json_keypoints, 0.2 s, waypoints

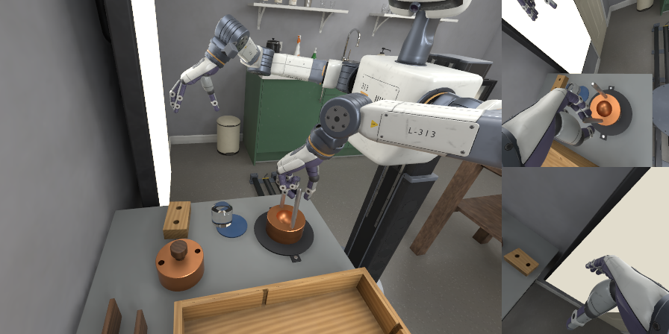R 636 -104 272, 0 0 -100, 100 0 0, 96, tips 15 -12 123, 21 106 124, 4 106 125, -13 107 122, -28 104 102. L 418 204 174, -18 13 -97, -66 72 22, 18, tips 15 -30 124, 24 -63 125, 6 -63 125, -10 -40 66, -21 -39 59. Camera 655 618 529, -22 -81 -54, -97 22 7
{"right": {"points": [636.0, -104.1, 392.4, 577.9, -104.1, 272.5, 693.9, -104.0, 272.4], "thumb": [14.9, -12.0, 123.1], "index": [21.1, 105.6, 124.2], "middle": [3.9, 106.3, 125.3], "ring": [-12.6, 106.7, 121.6], "little": [-28.1, 104.3, 102.2]}, "left": {"points": [440.1, 188.4, 290.8, 405.6, 218.2, 178.1, 431.0, 190.5, 169.6], "thumb": [14.5, -29.9, 124.4], "index": [23.6, -63.4, 125.3], "middle": [6.0, -63.4, 125.2], "ring": [-10.0, -40.2, 66.1], "little": [-21.0, -39.4, 59.4]}}

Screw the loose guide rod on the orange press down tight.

{"right": {"points": [635.8, -104.1, 392.3, 577.7, -104.1, 272.4, 693.7, -104.1, 272.3]}, "left": {"points": [450.4, 198.2, 289.3, 400.6, 210.0, 179.0, 435.6, 196.5, 168.7], "index": [23.5, -63.6, 125.3], "middle": [6.0, -63.9, 125.4], "ring": [-10.1, -40.5, 65.3], "little": [-21.6, -39.5, 58.8]}}
